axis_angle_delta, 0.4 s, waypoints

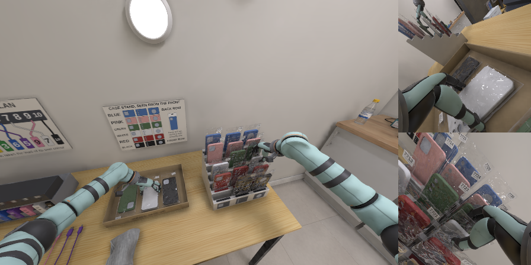R 577 -220 220, 10 3 -99, 94 34 10, 29, tips 16 19 105, 20 69 106, 5 52 104. L 470 308 20, 1 -2 -100, -31 95 -2, 77, tips 13 7 104, 18 -83 106, 3 -84 106. Base. Head 6 32. Camera 104 8 674, 82 9 -57, 11 -99 -1

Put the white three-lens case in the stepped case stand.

right position: 0.4 0.2 5.9; rotation: -0.13 0.99 -0.05 1.3; gripper: 7.1; thumb: -0.2 -2.2 -0.4; index: 0.0 0.0 0.0; middle: -0.1 3.9 -0.3
left position: 0.0 0.0 -0.1; rotation: -0.78 0.63 0.01 0.2; gripper: 6.2; thumb: 0.1 -0.8 0.2; index: 0.0 0.2 0.0; middle: 0.0 0.1 0.0
base: 0.0 0.0 0.0
head: 0.0 0.1
